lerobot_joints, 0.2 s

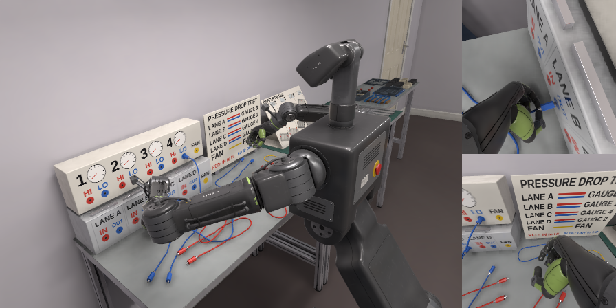R joints 60 65 -57 123 57 -62 91, 487 -192 187, 12 57 -81, 94 -33 -10, 4, tips 18 33 106, 18 61 108, 6 43 74, -10 40 67, -21 39 60. L joints 70 48 -85 84 63 -62 149, 601 265 31, 47 -56 -68, 1 -77 64, 0, tips 17 -38 106, 20 -55 108, 6 -45 63, -10 -43 56, -22 -42 51. Torso joints 424. Base. Camera -298 785 738, 62 -66 -42, -75 -66 -6
{"right_j1.pos": 59.5, "right_j2.pos": 65.5, "right_j3.pos": -57.4, "right_j4.pos": 123.4, "right_j5.pos": 57.0, "right_j6.pos": -62.3, "right_j7.pos": 91.0, "right_grip.pos": 4, "right_thumb_x.pos": 17.6, "right_thumb_y.pos": 33.1, "right_thumb_z.pos": 106.1, "right_index_x.pos": 18.3, "right_index_y.pos": 61.4, "right_index_z.pos": 108.0, "right_middle_x.pos": 6.5, "right_middle_y.pos": 43.3, "right_middle_z.pos": 74.1, "right_ring_x.pos": -10.1, "right_ring_y.pos": 40.3, "right_ring_z.pos": 66.5, "right_little_x.pos": -21.5, "right_little_y.pos": 38.7, "right_little_z.pos": 60.0, "left_j1.pos": 70.2, "left_j2.pos": 48.3, "left_j3.pos": -84.9, "left_j4.pos": 83.6, "left_j5.pos": 63.1, "left_j6.pos": -62.2, "left_j7.pos": 148.8, "left_grip.pos": 0, "left_thumb_x.pos": 17.4, "left_thumb_y.pos": -38.5, "left_thumb_z.pos": 105.7, "left_index_x.pos": 19.9, "left_index_y.pos": -55.3, "left_index_z.pos": 108.2, "left_middle_x.pos": 6.2, "left_middle_y.pos": -44.9, "left_middle_z.pos": 62.7, "left_ring_x.pos": -10.1, "left_ring_y.pos": -43.0, "left_ring_z.pos": 55.7, "left_little_x.pos": -21.9, "left_little_y.pos": -41.6, "left_little_z.pos": 51.0, "t1.pos": 424.1, "forward.pos": 0.0, "left.pos": 0.0, "turn_left.pos": 0.0}

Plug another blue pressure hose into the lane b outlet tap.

{"right_j1.pos": 59.5, "right_j2.pos": 65.5, "right_j3.pos": -57.4, "right_j4.pos": 123.3, "right_j5.pos": 57.0, "right_j6.pos": -62.3, "right_j7.pos": 90.9, "right_grip.pos": 4, "right_thumb_x.pos": 17.7, "right_thumb_y.pos": 33.2, "right_thumb_z.pos": 106.6, "right_index_x.pos": 18.3, "right_index_y.pos": 61.3, "right_index_z.pos": 108.1, "right_middle_x.pos": 6.4, "right_middle_y.pos": 43.0, "right_middle_z.pos": 73.7, "right_ring_x.pos": -10.2, "right_ring_y.pos": 40.7, "right_ring_z.pos": 66.1, "right_little_x.pos": -21.2, "right_little_y.pos": 38.7, "right_little_z.pos": 60.0, "left_j1.pos": 70.4, "left_j2.pos": 48.1, "left_j3.pos": -84.7, "left_j4.pos": 83.3, "left_j5.pos": 63.2, "left_j6.pos": -62.2, "left_j7.pos": 148.6, "left_grip.pos": 0, "left_thumb_x.pos": 19.4, "left_thumb_y.pos": -50.5, "left_thumb_z.pos": 98.7, "left_index_x.pos": 21.7, "left_index_y.pos": -43.3, "left_index_z.pos": 101.2, "left_middle_x.pos": 6.2, "left_middle_y.pos": -44.7, "left_middle_z.pos": 63.4, "left_ring_x.pos": -10.3, "left_ring_y.pos": -43.3, "left_ring_z.pos": 55.6, "left_little_x.pos": -21.6, "left_little_y.pos": -41.6, "left_little_z.pos": 51.0, "t1.pos": 424.2, "forward.pos": 0.1, "left.pos": 0.0, "turn_left.pos": 0.0}
